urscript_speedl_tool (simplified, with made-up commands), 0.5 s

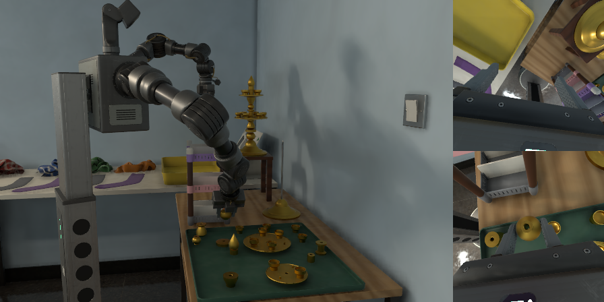R -4 462 1382, -10 77 63, 99 -1 17, 45. L -107 106 2025, 0 100 0, 51 0 -86, 110. Base. Camera 545, 0 16 99, 100 0 0

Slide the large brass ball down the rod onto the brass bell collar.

right: speedl(in_tool([0.167, 0.171, -0.032, -0.02, 0.01, 0.05]), a=5)
right: rq_move(174)
left: speedl(in_tool([0.000, 0.000, 0.000, 0.00, 0.00, 0.00]), a=5)
left: rq_move(0)
set_base([0.000, 0.000, 0.000])
